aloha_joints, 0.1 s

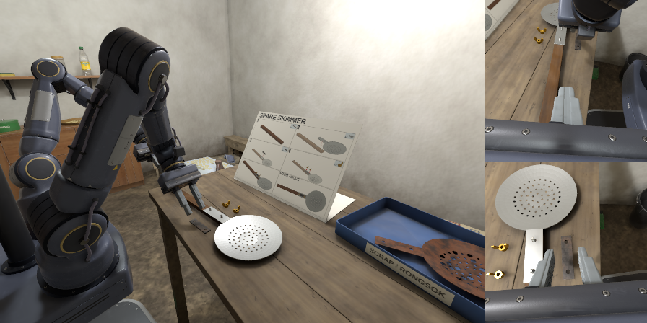R joints -3 26 25 124 -58 87 -21, 328 -249 56, -4 -67 -74, -100 7 0, 32. L joints 10 24 26 119 40 40 70, 371 -19 101, -3 -82 -57, -100 4 0, 0. Torso joints 388. Base. Camera 10 -726 400, 69 63 -35, 66 -75 -3
[0.167, 0.417, 0.449, 2.074, 0.697, 0.694, 1.228, 0.00, -0.051, 0.456, 0.438, 2.166, -1.019, 1.524, -0.370, 0.30, 0.388, 0.000, 0.000, 0.000]

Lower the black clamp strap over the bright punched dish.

[0.166, 0.417, 0.449, 2.073, 0.697, 0.694, 1.228, 0.00, -0.026, 0.484, 0.411, 2.196, -1.067, 1.475, -0.340, 0.27, 0.388, 0.000, 0.000, 0.000]
